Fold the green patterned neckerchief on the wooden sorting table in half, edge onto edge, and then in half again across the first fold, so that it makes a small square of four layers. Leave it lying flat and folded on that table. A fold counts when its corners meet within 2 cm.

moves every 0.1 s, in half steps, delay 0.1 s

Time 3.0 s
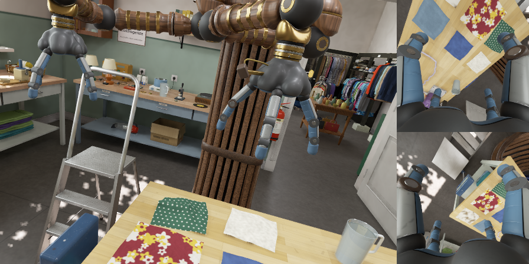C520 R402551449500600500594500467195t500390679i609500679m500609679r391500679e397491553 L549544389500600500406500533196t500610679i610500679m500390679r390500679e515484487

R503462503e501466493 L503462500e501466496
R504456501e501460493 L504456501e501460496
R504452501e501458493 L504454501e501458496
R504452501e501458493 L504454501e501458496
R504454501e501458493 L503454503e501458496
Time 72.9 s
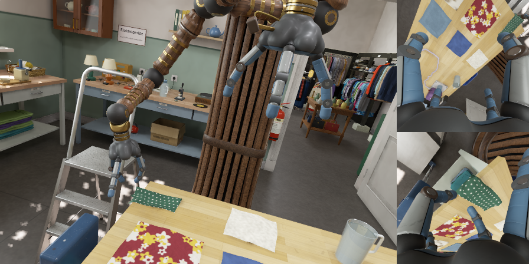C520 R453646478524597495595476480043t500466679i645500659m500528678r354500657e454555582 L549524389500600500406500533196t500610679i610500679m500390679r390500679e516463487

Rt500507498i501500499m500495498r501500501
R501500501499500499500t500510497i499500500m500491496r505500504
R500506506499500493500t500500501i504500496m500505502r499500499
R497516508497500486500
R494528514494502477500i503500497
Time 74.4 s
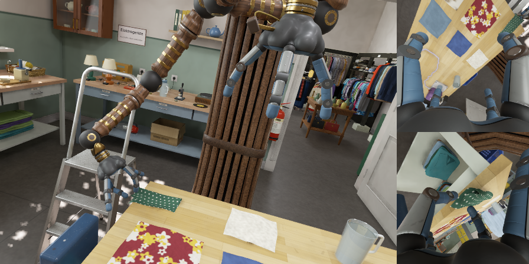C520 R455665482569570483568429483040t500470679i643500661m500530679r354500657e455557566 L549524388500600500406500533196t500610679i610500679m500390679r390500679e516463487

R521498499
hold
R506498500
R503498500
hold
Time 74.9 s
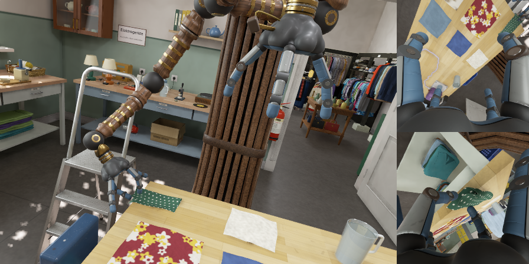C520 R458666481569571483569429483040t500470679i643500661m500530679r354500657e457558567 L549524389500600500406500533196t500610679i610500679m500390679r390500679e516463487

Rt500503500i503500497m500497500
R500494500t500508500m500491500
R499494499m500493499
R499494499t500506497i503500497m500490495r502500502
R500498497t500502500i504500496m500497500r499500500
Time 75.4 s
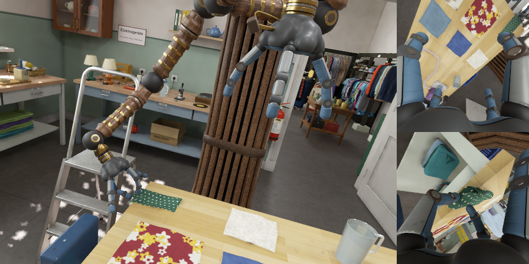C520 R458665480569571483569429483026t500477679i641500662m500523679r354500657e456557566 L549524389500600500406500533196t500610679i610500679m500390679r390500679e516463487

R501500496t500504501m500497501
R506500497t500502501
R507500499t500501499m500498499
R508500500t500509495i503500498m500486493r504500504
R511494500t500501500i505500495m500499500r501500500
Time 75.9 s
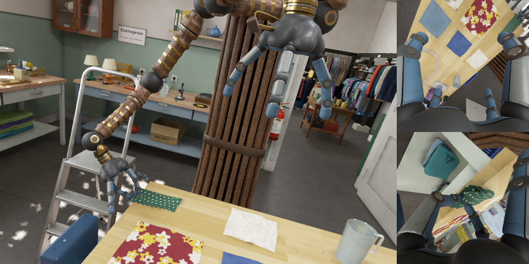C520 R458666479569571483569429483018t500481678i641500662m500518678r353500657e456557565 L549524389500600500406500533196t500610679i610500679m500390679r390500679e516463487

R514488500t500502499i504500496m500496498r502500502
R513484501t500504498i498500502m500493496r505500504
R510484501i492500506r508500506
R507490501i492500506r508500506
Ri490500508m500498499r508500506
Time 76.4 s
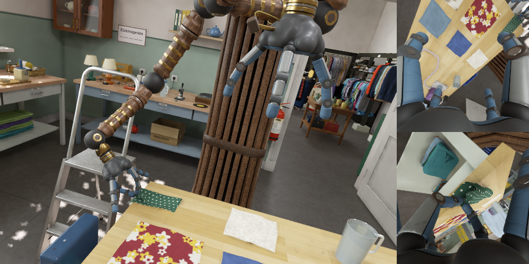C520 R460663479569571483569429483000t500488675i639500664m500508673r362500664e457558568 L549524389500600500406500533196t500610679i610500679m500390679r390500679e516463487

Ri495500504m500499500r508500505
Rt500500501r508500505
Rt500502500m500497499r508500505
Rt500509495i501500499m500488492r508500505
Rt500514491m500480486r508500504
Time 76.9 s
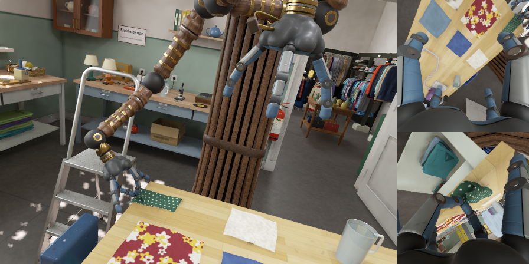C520 R460663479569571483569429483000t500489675i630500670m500508673r373500671e457558568 L549524389500600500406500533196t500610679i610500679m500390679r390500679e516463487

Rt500514491i499500500m500480486r508500504
Rt500512492i496500503r507500503
Ri494500504
Rr503500502
Ri499500500r502500501
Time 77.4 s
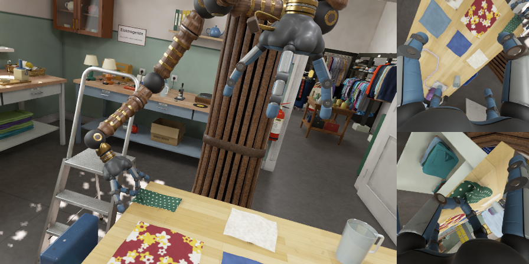C520 R460663479569571483569429483000t500491674i627500673m500506673r383500676e457558568 L549524389500600500406500533196t500610679i610500679m500390679r390500679e516463487

Ri501500499
Ri499500500
Ri496500502
hold
R506490500i496500502
R506482497501498501500i496500502
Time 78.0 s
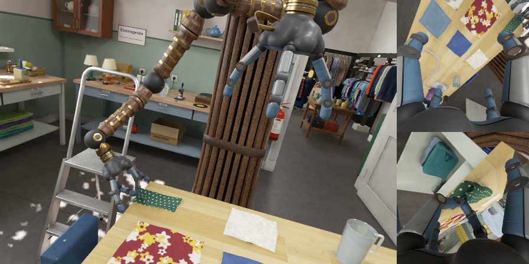C520 R460663479569571483569429483000t500491674i622500674m500506673r385500677e457558568 L549524389500600500406500533196t500610679i610500679m500390679r390500679e516463487

R509476494500496503500
R507474490500496503500i497500501
R506478483501496504500
R502486479501496504500i498500501
R499496476500496503500i498500501
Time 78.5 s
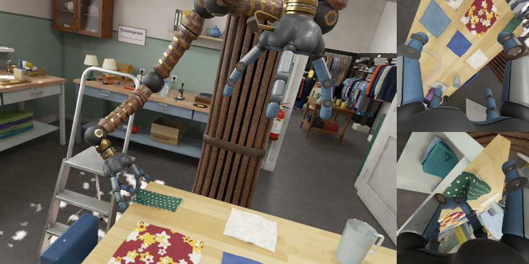C520 R461658476567573486571432485000t500491674i618500676m500506673r385500677e455557568 L549524389500600500406500533196t500610679i610500679m500390679r390500679e516463487

R494506477500496503500
R493514484500496503500
R494520491500496506500i499500500
R494520497
R497516503500498503500
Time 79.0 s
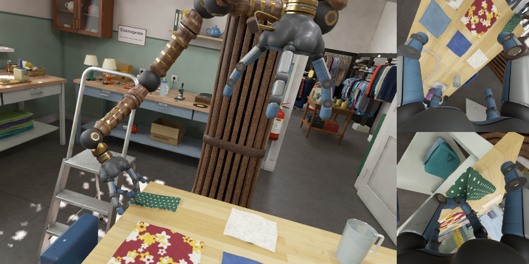C520 R459661471565575489574434487000t500491674i616500677m500506673r385500677e452555560 L549524388500600500406500533196t500610679i610500679m500390679r390500679e516463487

hold
R501500501
hold
hold
hold
R501500499500500506500
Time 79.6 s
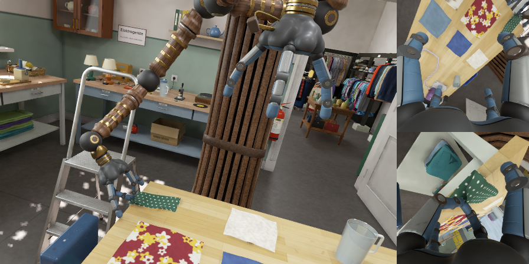C520 R458663471565575489574434488000t500491674i615500677m500506673r385500677e452555559 L549524389500600500406500533196t500610679i610500679m500390679r390500679e516463487

R500502497501502510500
R500504497503502514500
R500504497503502514500
R499504496501504513500
R499502496501504510500
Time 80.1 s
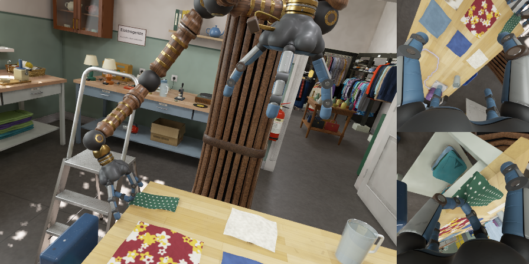C520 R457665470556582489581443485000t500492674i615500677m500506673r385500677e453556561 L549524389500600500406500533196t500610679i610500679m500390679r390500679e516463487

R499500499501502507500
hold
hold
R504498501
hold
